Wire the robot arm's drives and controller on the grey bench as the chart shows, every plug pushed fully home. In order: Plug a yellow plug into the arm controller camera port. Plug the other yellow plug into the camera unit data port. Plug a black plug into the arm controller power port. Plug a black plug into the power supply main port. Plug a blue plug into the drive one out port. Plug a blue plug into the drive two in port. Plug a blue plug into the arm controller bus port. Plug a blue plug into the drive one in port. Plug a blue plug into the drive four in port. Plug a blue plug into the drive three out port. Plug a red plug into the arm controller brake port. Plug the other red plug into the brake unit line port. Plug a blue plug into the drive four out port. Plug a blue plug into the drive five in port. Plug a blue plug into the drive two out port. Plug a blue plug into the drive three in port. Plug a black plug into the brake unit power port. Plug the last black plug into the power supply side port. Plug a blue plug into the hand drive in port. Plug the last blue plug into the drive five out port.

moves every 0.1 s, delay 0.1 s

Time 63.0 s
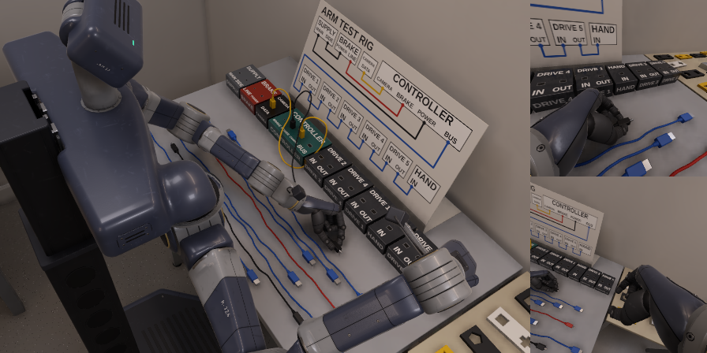C548 R564701376483594529585499553015t515526625i515568625m507543574r490540566l479539559e495703330 L538775443530574440411499454001t518465624i516442625m507456566r490461559l479461553e445746518

Lr500499499l500499499
Lm500499498r500499499l500499499
hold
L498497500
L498486501t500490496r500499499l500499500
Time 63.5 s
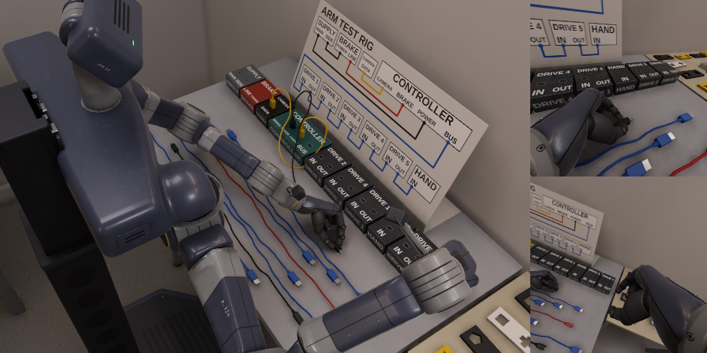C548 R564701376483594529585499553015t515526625i515568625m507543574r490540566l479539559e495703330 L538775443530574440411499454001t517464624i516441625m507455563r490459557l478459551e445746518

L498473503
L495462507503502500500e513482513
L492454510507505500500t500490497i502511496r499498499e517473518
L491450512510507501500t500489497i502512496e519468518
